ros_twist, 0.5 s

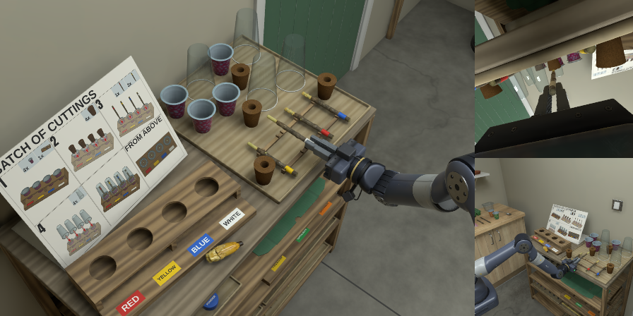R 759 -202 72, 100 9 -5, -8 100 3, 12. Base. Camera 273 550 1139, 43 -43 -79, -70 -71 1

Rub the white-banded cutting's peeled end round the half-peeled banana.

twist: {linear: {x: -0.098, y: 0.205, z: 0.055}, angular: {x: 0.88, y: -0.05, z: -0.02}}
gripper: {position: 0.000}
cmd_vel: {linear: {x: 0.000, y: 0.000}, angular: {z: 0.000}}
